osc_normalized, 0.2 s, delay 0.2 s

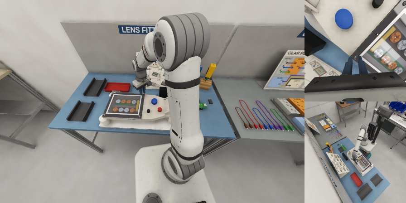R 518 136 109, 0 1 -100, -56 83 0, 16. Base. Head -8 51. Camera -1 140 641, 62 -9 -78, -14 -99 0

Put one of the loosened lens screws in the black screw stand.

[0.000, 0.000, 0.000, 0.000, 0.000, 0.000, 0.71, 0.000, 0.000, 0.000, 0.000, 0.000]
